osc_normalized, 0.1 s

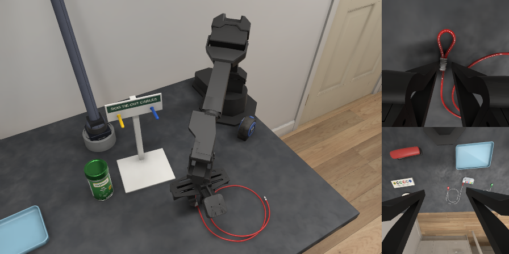R 301 -470 320, -4 -1 -100, -1 100 -1, 66. L 369 154 12, -4 0 -100, 16 99 -1, 20. Camera 786 -118 774, -62 37 -69, 50 87 1

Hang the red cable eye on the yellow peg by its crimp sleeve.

[0.000, 0.000, 0.000, 0.000, 0.000, 0.000, -1.00, 0.003, -0.011, 0.000, -0.010, -0.007, -0.014, 0.97]
